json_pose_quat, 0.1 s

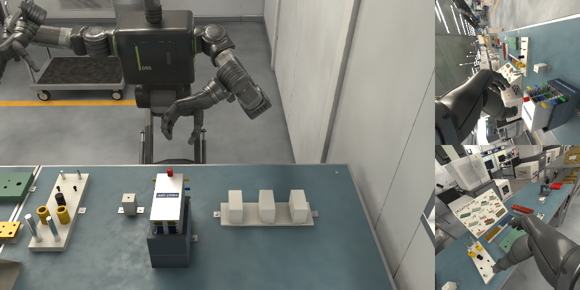R 377 -396 343, 69 36 -62, 44 -90 -2, 96, tips 15 -12 123, 21 106 124, 4 106 125, -13 107 122, -28 104 102. L 615 119 267, 74 -28 -62, 35 94 0, 50, tips 15 -14 125, 21 -79 125, 4 -79 125, -13 -80 122, -28 -82 109. Base. Camera 1498 210 966, -77 1 -64, 2 100 -1
{"right": {"position": [0.377, -0.396, 0.343], "rotation": [0.109, -0.879, -0.199, -0.420], "gripper": 0.096, "thumb": [0.015, -0.012, 0.123], "index": [0.021, 0.106, 0.124], "middle": [0.004, 0.106, 0.125], "ring": [-0.013, 0.107, 0.122], "little": [-0.028, 0.104, 0.102]}, "left": {"position": [0.615, 0.119, 0.267], "rotation": [0.430, 0.159, 0.885, -0.080], "gripper": 0.050, "thumb": [0.015, -0.014, 0.125], "index": [0.021, -0.079, 0.125], "middle": [0.004, -0.079, 0.125], "ring": [-0.013, -0.080, 0.122], "little": [-0.028, -0.082, 0.109]}, "base": [0.000, 0.000, 0.000]}

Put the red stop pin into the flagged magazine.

{"right": {"position": [0.378, -0.396, 0.343], "rotation": [0.108, -0.879, -0.199, -0.419]}, "left": {"position": [0.609, 0.122, 0.272], "rotation": [0.429, 0.159, 0.886, -0.081], "gripper": 0.049, "little": [-0.028, -0.081, 0.109]}}
